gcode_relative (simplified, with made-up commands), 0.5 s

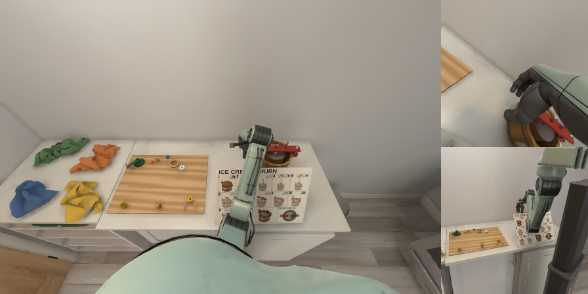R 548 -378 219, 1 -1 -100, 92 -39 1, 46, tips 20 23 149, 31 89 150, 8 88 150, -14 48 80. Base. Head -25 49. Camera 101 -34 872, 60 -28 -75, -43 -90 0

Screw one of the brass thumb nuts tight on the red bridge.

G91 G1 X28.4 Y114.6 Z-19.6 A-0.1 B0.0 C5.2 S42.3
M100 (thumb) 0.0 1.8 -0.5
M100 (index) 0.0 -1.9 -0.5
M100 (middle) 0.0 -0.9 0.5
